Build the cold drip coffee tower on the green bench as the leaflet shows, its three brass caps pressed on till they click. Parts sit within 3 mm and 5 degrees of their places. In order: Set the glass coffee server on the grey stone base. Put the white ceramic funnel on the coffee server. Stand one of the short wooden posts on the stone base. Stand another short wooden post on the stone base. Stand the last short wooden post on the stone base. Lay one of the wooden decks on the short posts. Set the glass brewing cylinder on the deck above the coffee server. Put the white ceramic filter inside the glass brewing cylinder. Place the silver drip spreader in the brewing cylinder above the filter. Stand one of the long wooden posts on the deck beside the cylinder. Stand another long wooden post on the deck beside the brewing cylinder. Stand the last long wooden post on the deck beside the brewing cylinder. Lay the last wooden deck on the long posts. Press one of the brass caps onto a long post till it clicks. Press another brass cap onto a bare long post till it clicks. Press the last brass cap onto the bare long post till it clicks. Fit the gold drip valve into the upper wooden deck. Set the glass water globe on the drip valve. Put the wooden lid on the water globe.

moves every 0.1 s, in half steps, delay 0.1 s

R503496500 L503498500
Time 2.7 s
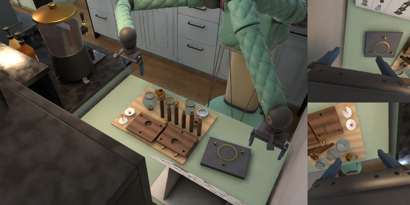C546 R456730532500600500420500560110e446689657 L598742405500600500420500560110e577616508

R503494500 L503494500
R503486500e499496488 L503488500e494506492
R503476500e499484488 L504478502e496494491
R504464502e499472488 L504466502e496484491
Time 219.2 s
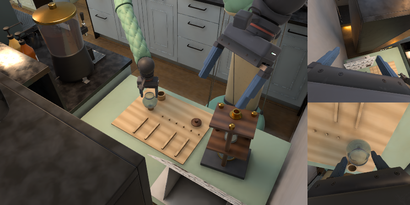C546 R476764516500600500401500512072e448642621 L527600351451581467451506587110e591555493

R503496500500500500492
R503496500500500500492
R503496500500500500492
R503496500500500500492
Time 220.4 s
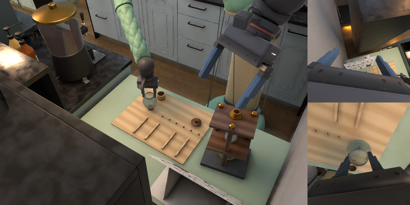C546 R476764516500600500401500512053e448642621 L527600351451581467451506587110e591555493

R503448500
R504426499e496468498
R506414498
R513400491
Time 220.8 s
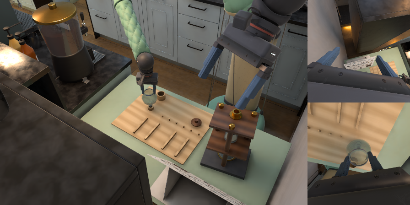C546 R476755516500600500401500512053e447637623 L527600351451581467451506587110e591555493

R522390482
R533392474
R542396465e505460462
R550404457
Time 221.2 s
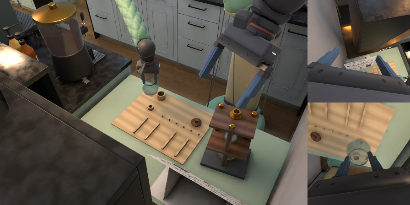C546 R480731512500600500401500512053e447625623 L527600351451581467451506587110e591555493

R558410451
R566418445
R569422441
R573432440e522476418
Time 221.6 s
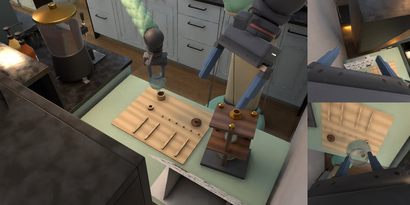C546 R491716503500600500401500512053e448619615 L527600351451581467451506587110e591555493

R575436436e525476415
R578440434e531482409
R578446434e536488406
R580450430e541488402
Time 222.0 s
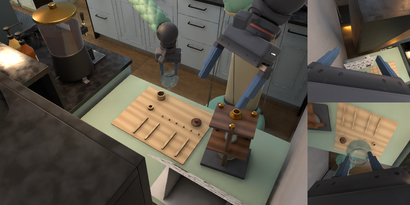C546 R508701488500600500401500512053e455611595 L527600351451581467451506587110e591555493

R583454431
R582456432
R582456432
R582456429e557490405
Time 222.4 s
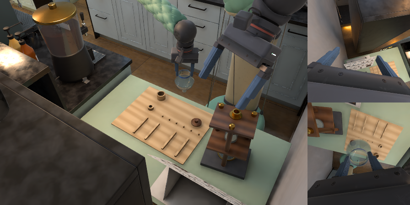C546 R525692473500600500401500512053e464608577 L527600351451581467451506587110e591555494

R582458429
R583456431
R583458431
R582458432
